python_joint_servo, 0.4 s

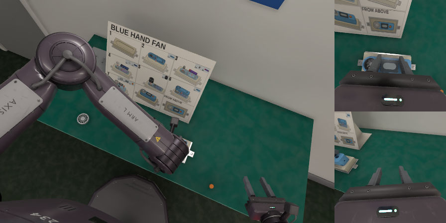R joints 50 110 -109 123 19 6 -112, 375 -397 118, 77 28 -57, 34 -94 0, 49. L joints 92 -10 -119 98 -71 -32 20, 423 -77 83, 53 0 -85, 0 -100 0, 50. Torso joints 731. Base. Camera 227 -87 776, 38 9 -92, 38 -92 6
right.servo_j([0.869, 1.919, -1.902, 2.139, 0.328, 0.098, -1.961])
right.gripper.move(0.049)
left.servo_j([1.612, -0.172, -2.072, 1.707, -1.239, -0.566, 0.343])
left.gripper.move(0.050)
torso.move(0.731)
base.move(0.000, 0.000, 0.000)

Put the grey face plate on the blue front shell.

right.servo_j([0.869, 1.919, -1.901, 2.140, 0.327, 0.097, -1.961])
left.servo_j([1.612, -0.172, -2.074, 1.709, -1.239, -0.566, 0.344])
left.gripper.move(0.065)
